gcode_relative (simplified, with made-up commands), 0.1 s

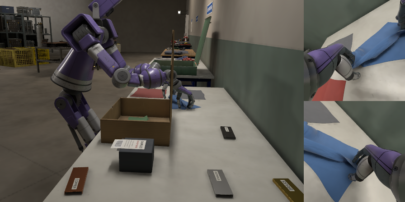R 624 -68 817, 0 0 -100, 94 33 0, 41, tips 15 18 124, 21 75 125, 0 75 126, -13 76 122. L 522 124 826, 0 0 -100, -91 -42 0, 40, tips 14 -19 124, 21 -74 126, 4 -74 126, -13 -74 121. Base. Camera 563 -1639 1251, -9 96 -25, 100 9 1

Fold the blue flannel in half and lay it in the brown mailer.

T1 G91 G1 X0.0 Y0.0 Z0.0 A0.0 B0.0 C0.0 S36.0
T1 M100 (thumb) -0.1 1.9 0.5
T1 M100 (index) 0.0 -2.0 0.5
T1 M100 (middle) 1.6 -3.6 0.0
T1 M100 (ring) 0.3 -2.5 0.0
T2 G91 G1 X0.0 Y0.0 Z0.0 A0.0 B0.0 C0.0 S34.1
T2 M100 (thumb) 0.4 -2.0 0.5
T2 M100 (index) 0.0 3.5 0.0
T2 M100 (middle) 0.0 3.0 0.0
T2 M100 (ring) 0.0 2.5 0.0
